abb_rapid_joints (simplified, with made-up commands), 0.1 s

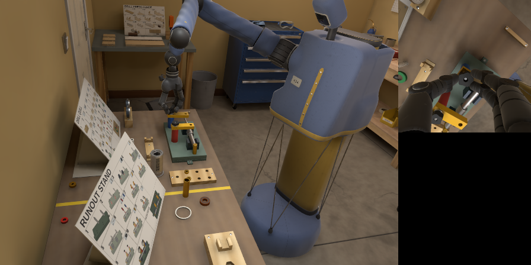R joints 124 49 -123 111 -76 17 -42, 714 -342 138, 0 0 -100, -99 -17 0, 23, tips 0 -24 176, 15 22 177, -15 22 177. Torso joints 598. Base. Camera 1402 783 845, -52 -67 -53, -82 57 8
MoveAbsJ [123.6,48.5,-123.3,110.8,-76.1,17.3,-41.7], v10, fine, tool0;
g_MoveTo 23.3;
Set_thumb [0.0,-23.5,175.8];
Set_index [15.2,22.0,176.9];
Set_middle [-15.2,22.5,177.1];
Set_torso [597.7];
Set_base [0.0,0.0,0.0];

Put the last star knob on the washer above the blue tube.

MoveAbsJ [122.8,48.8,-122.1,110.8,-77.0,17.1,-17.4], v50, fine, tool0;
g_MoveTo 8.3;
Set_thumb [0.0,-15.0,173.0];
Set_index [15.2,14.9,174.8];
Set_middle [-15.2,15.6,174.7];
Set_torso [596.8];
Set_base [-0.1,-0.1,0.0];
